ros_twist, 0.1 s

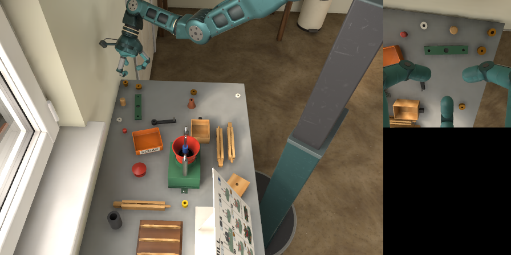R 590 123 218, 7 4 -100, 20 -98 -3, 46, tips 0 -32 138, 27 15 136, -27 15 136. Base. Camera -158 759 1042, 36 -52 -78, -80 -60 3

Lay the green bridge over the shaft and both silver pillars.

twist: {linear: {x: 0.003, y: -0.001, z: -0.032}, angular: {x: 0.00, y: 0.00, z: 0.00}}
gripper: {position: 0.048}
thumb: {thumb_x: 0.000, thumb_y: 0.000, thumb_z: 0.000}
index: {index_x: 0.000, index_y: 0.000, index_z: 0.000}
middle: {middle_x: 0.000, middle_y: 0.000, middle_z: 0.000}
cmd_vel: {linear: {x: 0.000, y: 0.000}, angular: {z: 0.00}}
